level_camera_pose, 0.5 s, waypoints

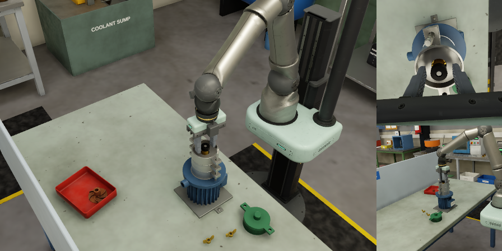R 58 879 897, 0 100 0, 86 0 51, 44. Base. Camera 1117, 0 66 75, 100 -1 0
R515720474500600500586500551044 B500500500

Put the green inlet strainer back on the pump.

R517709473500600500574500568044
